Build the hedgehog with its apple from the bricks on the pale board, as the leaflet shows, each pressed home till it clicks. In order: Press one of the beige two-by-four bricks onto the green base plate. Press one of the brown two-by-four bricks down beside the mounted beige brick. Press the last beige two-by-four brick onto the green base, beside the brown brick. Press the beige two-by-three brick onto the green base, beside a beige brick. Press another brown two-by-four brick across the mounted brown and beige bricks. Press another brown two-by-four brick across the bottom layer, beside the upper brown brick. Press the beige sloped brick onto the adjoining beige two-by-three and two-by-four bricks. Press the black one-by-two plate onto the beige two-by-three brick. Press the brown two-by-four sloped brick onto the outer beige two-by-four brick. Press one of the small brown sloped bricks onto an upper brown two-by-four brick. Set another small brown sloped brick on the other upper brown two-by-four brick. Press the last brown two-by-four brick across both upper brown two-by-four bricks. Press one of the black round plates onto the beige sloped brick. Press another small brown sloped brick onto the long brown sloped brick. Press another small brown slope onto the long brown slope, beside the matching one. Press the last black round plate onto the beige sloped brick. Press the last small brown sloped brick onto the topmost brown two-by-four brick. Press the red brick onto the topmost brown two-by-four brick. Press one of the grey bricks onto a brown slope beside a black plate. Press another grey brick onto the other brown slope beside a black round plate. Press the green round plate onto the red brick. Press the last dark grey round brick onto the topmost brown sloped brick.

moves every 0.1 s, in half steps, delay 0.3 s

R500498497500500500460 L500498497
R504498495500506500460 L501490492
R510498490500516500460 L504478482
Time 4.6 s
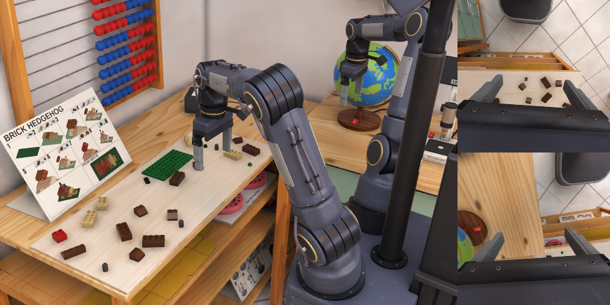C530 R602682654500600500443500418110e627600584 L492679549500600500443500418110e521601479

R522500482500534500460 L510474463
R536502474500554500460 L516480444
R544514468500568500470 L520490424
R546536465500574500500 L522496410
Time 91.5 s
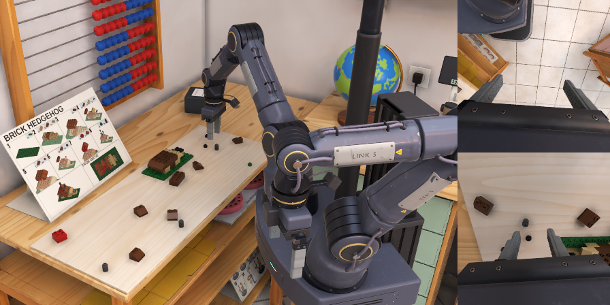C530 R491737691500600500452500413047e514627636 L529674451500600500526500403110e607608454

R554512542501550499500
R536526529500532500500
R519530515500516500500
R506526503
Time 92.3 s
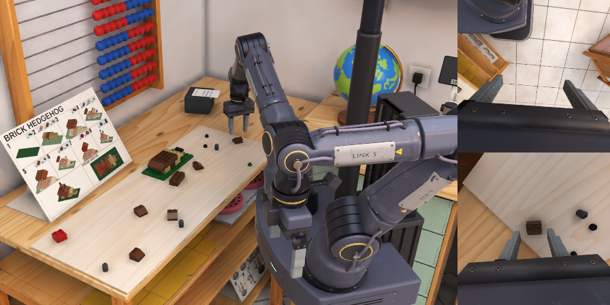C530 R511743708500600500409500459047e519638646 L529674451500600500526500403110e607608454

R501502499
R500512500500502500500
R499524501
R500530500
R501530499
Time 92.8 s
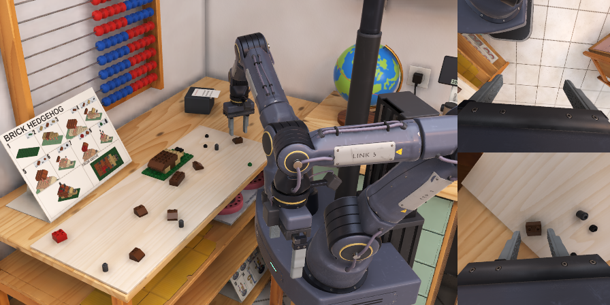C530 R511744708500600500409500459047e519638646 L529674451500600500526500403110e607608454

R501520499
R500512500501502501460
R500504500501502501460
R500500497500500500460
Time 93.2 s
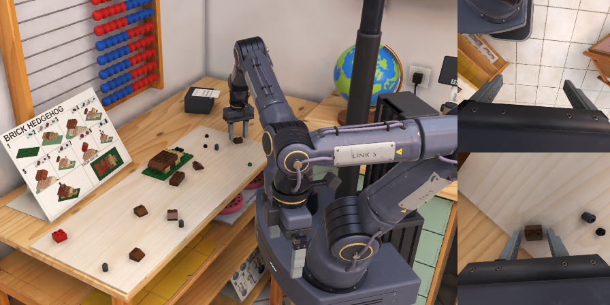C530 R511750708500600499409500460047e518642648 L529674451500600500526500403110e607608454

R500498497500500500460
R501498499501500499469
hold
R500494497
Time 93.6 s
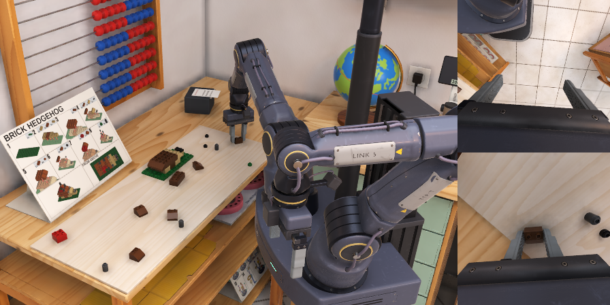C530 R511752708500600500408500460031e518643649 L529674451500600500526500403110e607608454

R500482497
R500464497
R493438493499502501500
R481420485499508501500
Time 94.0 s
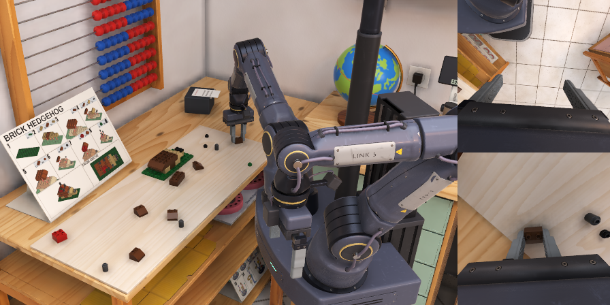C530 R511752708500600500408500460030e518643648 L529674451500600500526500403110e607608454

R458428471500516500500
R437448457500524500500
R415472446500532500500
R405488438500538500500
